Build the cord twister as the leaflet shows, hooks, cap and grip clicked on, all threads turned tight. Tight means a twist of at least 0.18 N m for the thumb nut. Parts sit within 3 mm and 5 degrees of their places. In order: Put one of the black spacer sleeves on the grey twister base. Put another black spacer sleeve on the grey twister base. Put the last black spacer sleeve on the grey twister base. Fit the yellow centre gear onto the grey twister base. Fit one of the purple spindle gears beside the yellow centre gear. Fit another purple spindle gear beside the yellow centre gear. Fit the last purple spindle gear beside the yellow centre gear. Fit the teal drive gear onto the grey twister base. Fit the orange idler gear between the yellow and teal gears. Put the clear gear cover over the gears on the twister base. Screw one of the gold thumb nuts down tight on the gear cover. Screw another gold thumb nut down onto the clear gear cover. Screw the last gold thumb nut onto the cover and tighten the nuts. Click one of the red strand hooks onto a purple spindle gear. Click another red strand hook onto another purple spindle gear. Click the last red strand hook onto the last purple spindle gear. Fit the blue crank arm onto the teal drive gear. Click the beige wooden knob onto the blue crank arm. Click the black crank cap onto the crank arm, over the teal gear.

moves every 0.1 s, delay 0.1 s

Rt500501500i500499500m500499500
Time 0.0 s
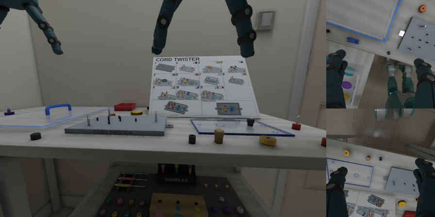C509 R515484298500600500402500481126t500425646i512574647m488574647e588439309 L415474326500600500598500517126t500575645i512426647m488426647e381432262 E489509

R500499506500502500500t500509500i500491500m500491500
R499499515500506500500t500512500i500488500m500488500
R499508518500510500500t500511500i500489500m500489500
R499522515500513500500t500508499i500490499m500490499
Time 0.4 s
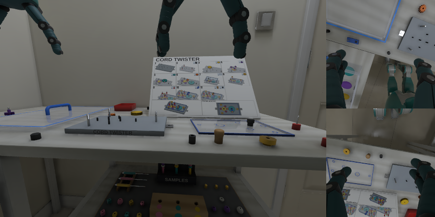C509 R515485302500600500401500489109t500436646i512562647m488562647e588440310 L415474326500600500598500517126t500575645i512426647m488426647e381432262 E489509

R500532510500515500500t500507500i500489500m500489500
R500537506500515500500t500506500i500489500m500489500
R500537504501515500500t500506500i500488500m500488500
R500537502501515500500t500507500i500489500m500489500e501511503
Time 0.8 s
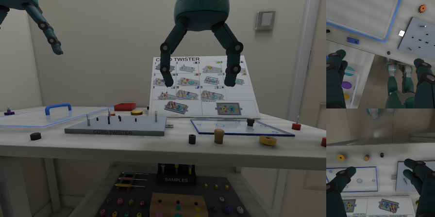C509 R515497305500600499400500508091t500443646i512551647m488551647e589445311 L415474326500600500598500517126t500575645i512426647m488426647e381432262 E489509

R500537502500515500500t500508500i500489500m500489500
R500536502500515501500t500508500i500488500m500488500
R500532501500514501500t500509500i500488500m500488500
R500523501501511500500t500509500i500488500m500488500
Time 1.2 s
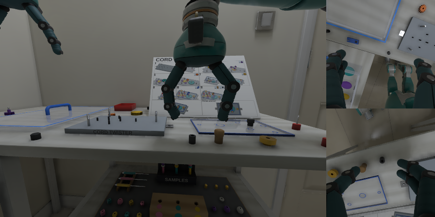C509 R515515306500600499406500533066t500453646i512536647m488536647e590452313 L415474326500600500598500518126t500575645i512426647m488426647e381432261 E489509

R500513501501506500500t500509500i500488500m500488500
Rt500510500i500488500m500488500
R500501500500501500500t500512500i500489500m500489500
Rt500512500i500494500m500494500
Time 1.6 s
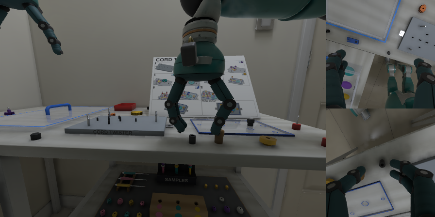C509 R515518307500600500408500538044t500463646i512524647m488524647e589454313 L415474326500600500598500518126t500575645i512426647m488426647e381432262 E489509

Rt500513500i500496500m500496500
Rt500507500
Rt500503499i500495499m500495499
Rt500503500i500499500m500499500
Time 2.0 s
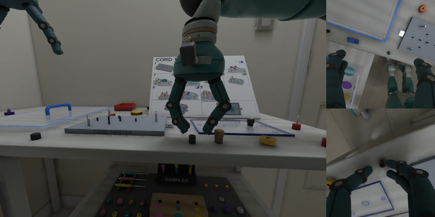C509 R515518307500600500408500539025t500476646i512518647m488518647e589454314 L415474326500600500598500518126t500575645i512426647m488426647e381432262 E489509

Rt500504499i500498499m500498499
R500502500t500507499i500497499m500497499
R500504499t500501500i500501500m500501500
R500506499t500501500
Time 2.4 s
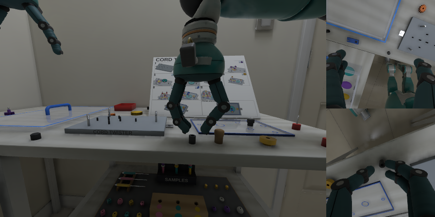C509 R515518307500600500408500539018t500481645i512516646m488516646e589454314 L415474326500600500598500518126t500575645i512426647m488426647e381432262 E489509

R499506499
R500505499
R500505500
R500505500
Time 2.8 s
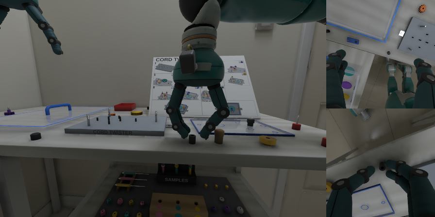C509 R515521306500600500408500539020t500480645i512517646m488517646e589455314 L415474326500600500598500518126t500575645i512426647m488426647e381432262 E489509

R500505500
R500505500
R500504500
hold
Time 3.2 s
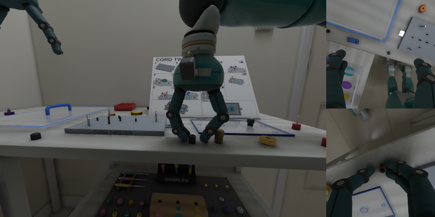C509 R515523306500600500408500539020t500480645i512517646m488517646e589456314 L415474326500600500598500518126t500575645i512426647m488426647e381432262 E489509

hold
Rt500502500i500498500m500498500 L491503499500497500500t500497500i500503500m500503500
Rt500504500i500495500m500495500 L480507499500493500500t500489500i500511500m500511500
L468512498500490500500t500488500i500512500m500512500
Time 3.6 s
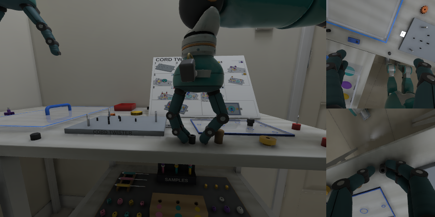C509 R515523306500600500408500539017t500482645i512516646m488516646e589457314 L411476326500600500597500522124t500571646i512430647m488430647e379433260 E489509

Rt500504500i500495500m500495500 L460515497500488500500t500489500i500511500m500511500
Rt500504500i500495500m500495500 L451519497500486500500t500492500i500511500m500511500
Rt500504500i500495500m500495500 L445521496500486500500t500494500i500511500m500511500
Rt500504500i500495500m500495500 L442523496500486500500t500495500i500511500m500511500e488510484
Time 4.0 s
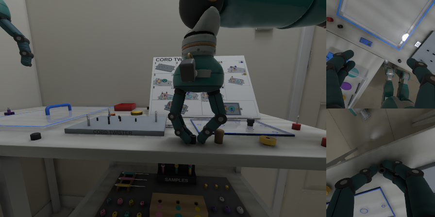C509 R515523306500600500408500539008t500486645i512511647m488511647e589457314 L394482325500600500592500539099t500560646i512443647m488443647e374437256 E489509

Rt500502500i500495500m500495500 L443525496500486501500t500495500i500511500m500511500
R500495501i500499499m500499499 L447529497500486501500t500493500i500511500m500511500
R498488502t500504498i500497498m500497498 L451535497500486500500t500492500i500511500m500511500
R495477506i500498498m500498498 L457541497500486500500t500491500i500512500m500512500
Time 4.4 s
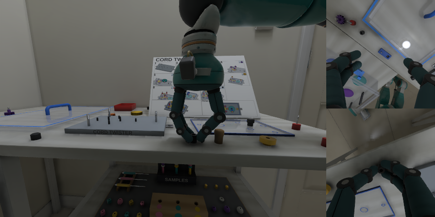C509 R515522306500600500408500539005t500487646i512509647m488509647e589456314 L371494324500600500582500557079t500553646i512456647m488456647e370442250 E489509

R491469511t500505498i500496499m500496499e495482499 L465545497500486501500t500491500i500512500m500512500
R485467521 L475542498500486501500t500491500i500512500m500512500
R479470530 L482535498501487501500t500492500i500512500m500512500
R473481537 L487525499501489501500t500489500i500513500m500513500
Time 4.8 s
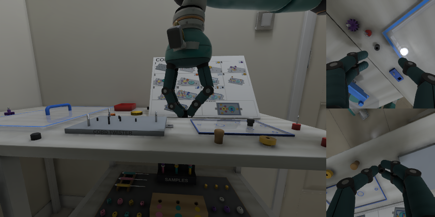C509 R510509313500600500408500539003t500488645i512508647m488509647e586450314 L357512323500600499569500573055t500542646i512470647m488470647e368448250 E489509

R471492540 L491517500500492500500t500488500i500506500m500506500
R473501537 L496509501500495500500t500488500i500506500m500506500
R478505531 Lt500487499i500504499m500504499
R484508522 Lt500498499i500503499m500503499
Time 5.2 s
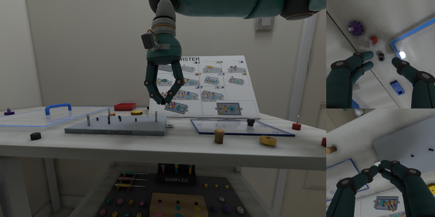C509 R497506330500600500408500538003t500488645i512508647m488508647e571452319 L354518323500600500561500580030t500527646i512480647m488480647e367451250 E489509

R490508514e490501502 Lt500496499i500505499m500505499
R495506506e495500501 Lt500497500i500499500m500499500
Lt500495500i500502500m500502500
Lt500495499i500502500m500502500
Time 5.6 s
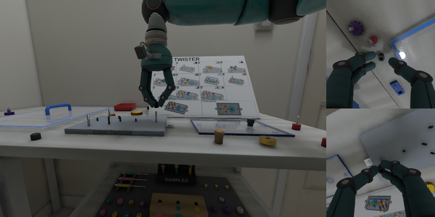C509 R494509334500600500408500538003t500488645i512508647m488508647e568453320 L354518323500600500561500579024t500523645i512482646m488482646e367451250 E489509

Lt500499500i500499500m500499500
Lt500497499i500502499m500502499
R500503500502500503500 L502503500500502500500t500500501i500499500m500499500
R501507499503500505500 L503506501500504500500t500497499i500503499m500503499
R501509498502500504500 L503507501500505500500i500502500m500502500
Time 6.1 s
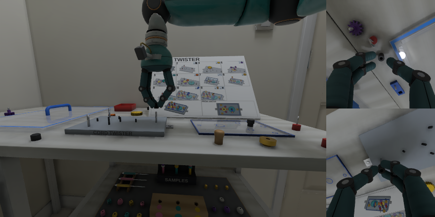C509 R494510334498600501408498539003t500488645i512508647m488508647e569453320 L354519323500600500562500579019t500520645i512483646m488483646e367451250 E489509

R500509499 L502507501500505500500t500500501i500499501m500499501
R500511500 L500508500500505500500t500501501
R500514500 L500508500500504500500t500501501
R500515500 L500505500500503500500
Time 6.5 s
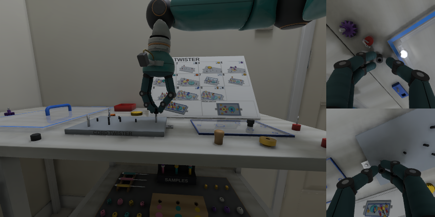C509 R494514334495600503408494539003t500488645i512508647m488508647e571455320 L355522324500600500567500574019t500519645i512484646m488484646e367452251 E489509

R500514500 Li500499500m500499500
R500511500 L500500500
R500507500
R500504500
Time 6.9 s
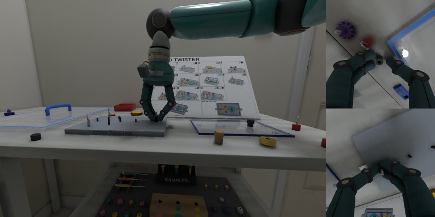C509 R494519334495600503408494538003t500488645i512508647m488508647e571458320 L355523324500600500569500572020t500519645i512482647m488482647e367452251 E489509

hold
hold
Rt500502499i500499499m500498499 Lt500495500i500505500m500505500
R500502500t500499500i500501500m500499500
Rt500498500i500502500m500502500 Lt500495500i500505500m500505500
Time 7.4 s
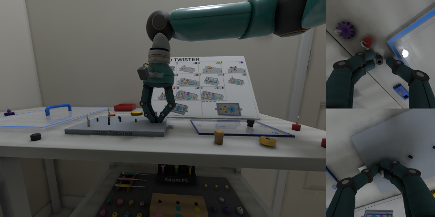C509 R494520334495600503408494538003t500488645i512508647m488508647e571459320 L355523324500600500569500572019t500518645i512483647m488483647e367452251 E489509

R501501500t500497500i500503500m500503500 Lt500495500i500505500m500505500
R501500500t500496500i500504500m500505500 Lt500495500i500505500m500505500
R500498500t500491501i500511500m500511500 L500499500t500495500i500505500m500505500
R500493500t500481500i500518500m500517500 L500494500t500499500i500506500m500506500
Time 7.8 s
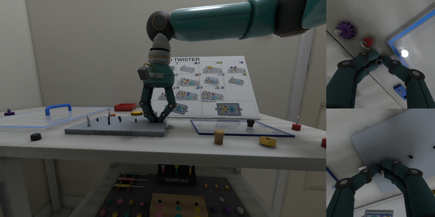C509 R494520334495600503408494538008t500486645i512511647m488511647e571459320 L355523324500600500569500572006t500512646i512489647m488489647e367452251 E489509

R500487500t500476500i500523500m500523500 L500487500t500498499i500502499m500502499
R501480499t500482500i500520500m500520500 L501477500t500495497i500503498m500503498
R503475497t500491500e503485497 L506469501e503488498
R509478492499504499500e507483495 L522467502t500493498i500504499m500504499
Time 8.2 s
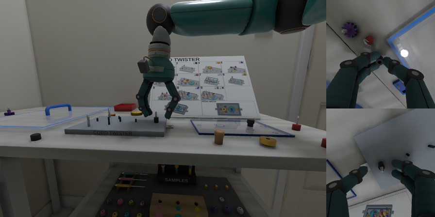C509 R495515334495600503408494539052t500463645i512532647m488532647e572457320 L355518324500600500569500572004t500512646i512491647m488491647e367451250 E489509

R516485488498509498500e511489495 L540470502i500504499m500505499
R520492485498512498500e518493494 L552481502
R521498483498512498500 L557491502
R517503485498511498500 L559497502
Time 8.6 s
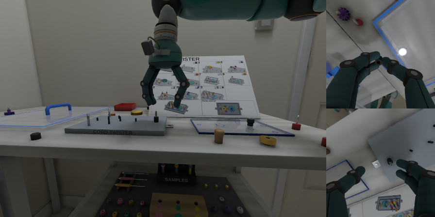C509 R500508329497600502413497548060t500461645i512538647m488538647e576451318 L370506324499600500569500572002t500510646i512491647m488490647e368445249 E489509

R512505490499510498500 L559500503
R507504495499507499500 L559500503
L559500503500500499500e512491518
L558500502e514490520
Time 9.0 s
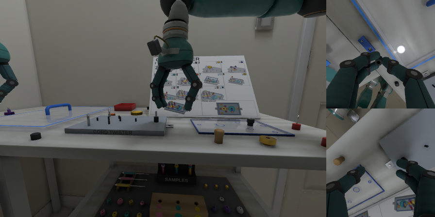C509 R506509324500600500421500561060t500461645i512538647m488538647e581451316 L398505325499600500569501572002t500510646i512491647m488490647e372442256 E489509

L558500502e516492523
L559500502e519492525
L559500502
L558501502
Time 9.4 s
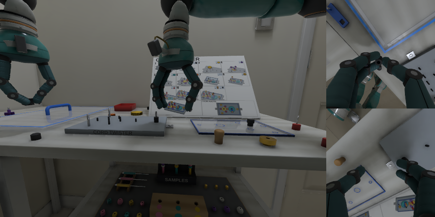C509 R506509324500600500420500561060t500461645i512538647m488538647e581451316 L420505325499600500569500572002t500510646i512491647m488490647e378439264 E489509

L556502502500500499500
L549504502e525496524
L539506502e523496520
L527507502
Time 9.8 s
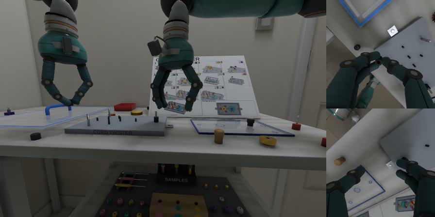C509 R506509324500600500420500560060t500461645i512538647m488538647e581451316 L443506326500600500569500572002t500510646i512491647m488490647e389437275 E489509

L517508501
L508506500
hold
Lt500495498m500506497
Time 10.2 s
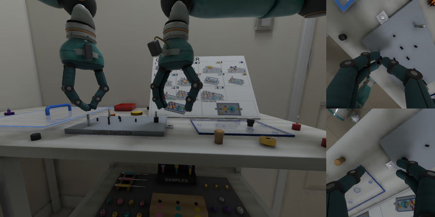C509 R506509324500600500420500560060t500461645i512538647m488538647e581451316 L452509326500600500569500572002t500510646i512491647m488490647e394437280 E489509

hold
L500500500499500500500
L499503501496500502500
L499505502494500503500
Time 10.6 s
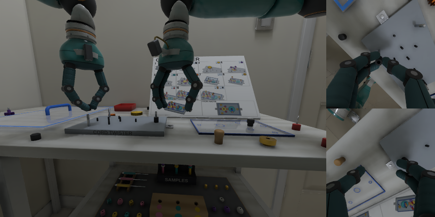C509 R506509324500600500420500560060t500461645i512538647m488538647e581451316 L452509326500600499569501572002t500510646i512491647m488491647e395438281 E489509

R500500500 L499505502495500503500
L499503501
L499504500
L500506500
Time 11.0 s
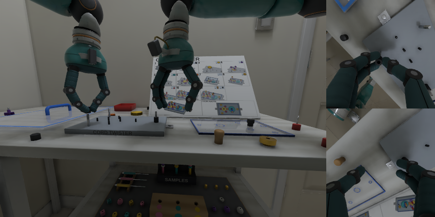C509 R506509324500600500420500560060t500461645i512538647m488538647e581451316 L451511326496600493569507572002t500510646i512491647m488491647e397439283 E489509

L500511500
L500514500
L500515500
L500513500
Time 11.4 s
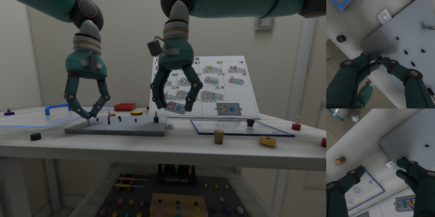C509 R506509324500600500420500560060t500461645i512538647m488538647e581451316 L451516326496600493569507572002t500510646i512491647m488491647e397441284 E489509

L500511500
L500507500
L500503500
hold
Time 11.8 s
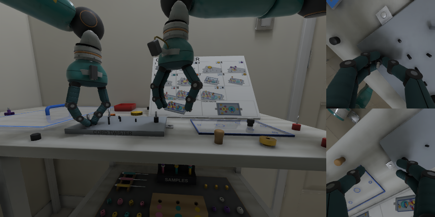C509 R506509324500600500420500560060t500461645i512538647m488538647e581451316 L451519326496600493569507572002t500510646i512491647m488491647e397443284 E489509

hold
L500502500t500498499i500502499m500503499
Lt500501500i500501500m500501500
Lt500502500i500498500m500499500
Lt500503501i500497500m500497500
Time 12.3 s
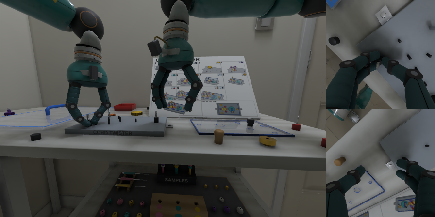C509 R506509324500600500420500560060t500461645i512538647m488538647e581451316 L451519326496600494569507572003t500510645i512490647m488490647e397443284 E489509

L500501500t500505500i500496499m500496499
L500499500t500510501i500492500m500492500
L500494500t500511501i500492500m500493500
L499487500t500510501i500495500m500496500
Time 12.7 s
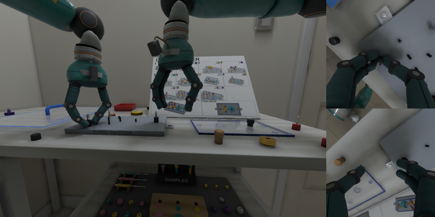C509 R506509324500600500420500560060t500461645i512538647m488538647e581451316 L451519326496600493569507572011t500514645i512486647m488486647e397443284 E489509

L497477500t500502500e499487493
L491470501500499500500
L473474502500495500500t500497500i500501500
L456483503501489500500
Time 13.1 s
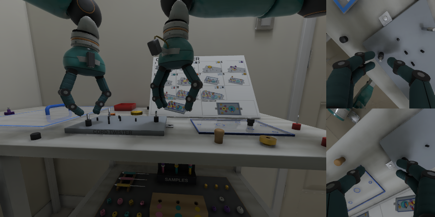C509 R506509324500600500420500560060t500461645i512538647m488538647e581451316 L450510326496600493569507572022t500521646i512481647m488482647e396438282 E489509

L446492504502484500500t500499500
L443496504502480500500
L443500504502478500500e476503475
L444502504502477500500e480502477
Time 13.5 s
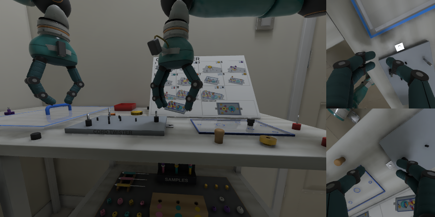C509 R506509324499600500420500560060t500461645i512538647m488538647e581451316 L426505329498600495548505588020t500519646i512482647m488482647e383439269 E489509

L452504503503477500500
L461507502503478500500
L473508501502482500500
L483508501501487500500
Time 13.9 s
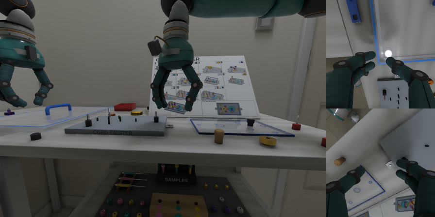C509 R506509324499600500420500560060t500461645i512538647m488538647e581451316 L408507330500600499520501598020t500519646i512482647m488482647e377441263 E489509

L492505501501493501500
hold
hold
L500500500500500500500
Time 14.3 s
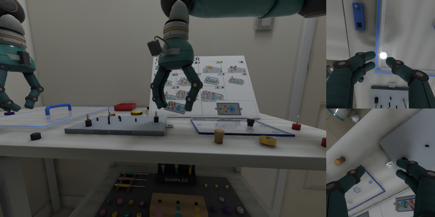C509 R506509324500600500420500560060t500461645i512538647m488538647e581451316 L403509331500600500508500600020t500519646i512482647m488482647e376442262 E489509

L500500500
B502501497
B507503487
B514507472
B521510458
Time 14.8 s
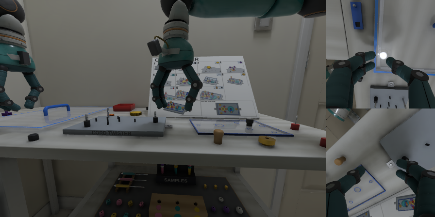C509 R506509324499600500420500560060t500461645i512538647m488538647e582451316 L403509330500600500507500600020t500519646i512482647m488482647e376442265 E489509

B527513446
B532515437
B536516430
B537516427
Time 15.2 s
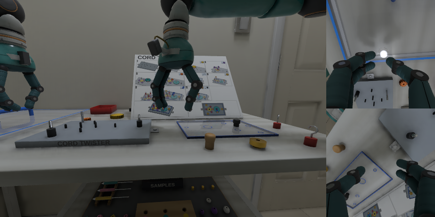C509 R506509324499600500420500560060t500461645i512538647m488538647e583451316 L403509331500600500508500600020t500519646i512482647m488482647e376442267 E489509

B537516426
B536516429
B533515436
B528512445
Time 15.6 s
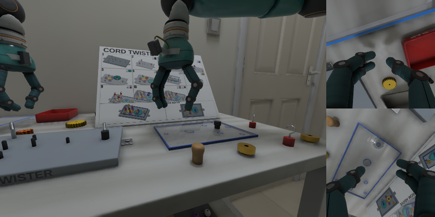C509 R506509324499600500420500560060t500461645i512538647m488538647e581451316 L403509331500600500508500600020t500519646i512482647m488482647e376442262 E489509

B522510457
B515507470
B507504484
hold
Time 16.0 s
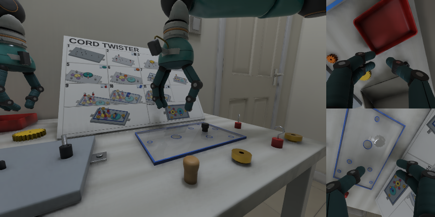C509 R506509324499600500420500560060t500461645i512538647m488538647e581451316 L403510331500600500508500600020t500519646i512482647m488482647e376442261 E489509

hold
hold
hold
L500500502
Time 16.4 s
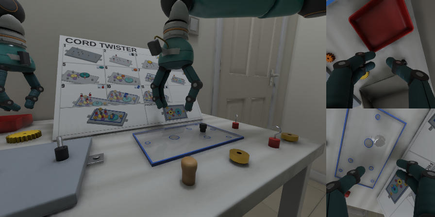C509 R506509324500600500420500560060t500461645i512538647m488538647e581451316 L403509330500600500508500600020t500519646i512482647m488482647e376442262 E489509

L503496508
L505493516
L507494524
L508498529
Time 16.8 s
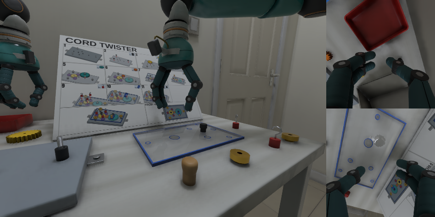C509 R506509324500600500420500560060t500461645i512538647m488538647e581451316 L404508334500600500507500600020t500519646i512482647m488482647e378441265 E489509

L509504530
L509510527
L507517524
L506522520
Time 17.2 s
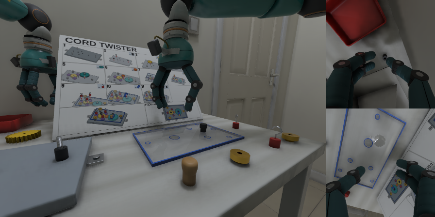C509 R506509324500600500420500560060t500461645i512538647m488538647e581451316 L408509346500600499507501600020t500519646i512482647m488482647e386444275 E489509

L504520514
L502515508
L501509504
hold
